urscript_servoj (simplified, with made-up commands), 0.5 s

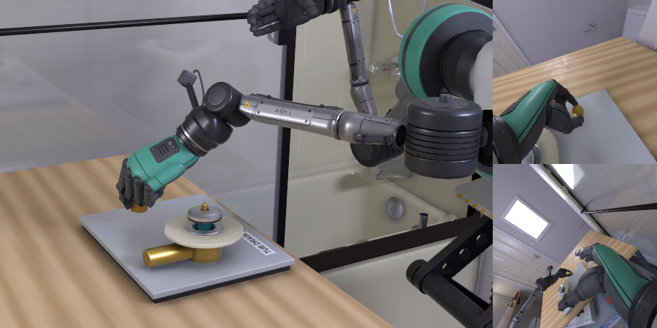R joints 14 33 71 137 -84 93 -101, 344 -364 326, 50 86 -13, 85 -51 -11, 96, tips 15 -12 123, 21 106 124, 4 106 125, -13 107 122, -28 104 102. L joints 103 5 -94 63 59 -56 89, 683 -122 79, 8 -41 -91, -98 -19 -1, 11, tips 15 -28 124, 15 -64 125, 7 -45 63, -10 -42 57, -22 -41 51. Torso joints 175. Camera 967 1064 588, -34 -87 -34, -94 35 4
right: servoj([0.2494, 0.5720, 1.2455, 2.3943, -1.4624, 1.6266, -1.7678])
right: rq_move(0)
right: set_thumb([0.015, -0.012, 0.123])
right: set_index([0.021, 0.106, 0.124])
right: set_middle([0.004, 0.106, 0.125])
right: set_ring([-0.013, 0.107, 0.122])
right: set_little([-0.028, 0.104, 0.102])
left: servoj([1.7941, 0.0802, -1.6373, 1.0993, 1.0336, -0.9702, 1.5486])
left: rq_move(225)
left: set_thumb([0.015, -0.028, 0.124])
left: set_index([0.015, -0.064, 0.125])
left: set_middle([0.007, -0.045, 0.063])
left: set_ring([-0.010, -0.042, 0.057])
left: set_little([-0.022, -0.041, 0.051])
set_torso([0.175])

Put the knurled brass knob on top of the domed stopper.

left: servoj([1.9045, 0.4162, -1.6097, 1.5909, 1.0380, -1.1428, 1.6992])
left: rq_move(255)
left: set_thumb([0.016, -0.036, 0.122])
left: set_index([0.016, -0.057, 0.123])
left: set_ring([-0.011, -0.043, 0.056])
left: set_little([-0.021, -0.041, 0.052])
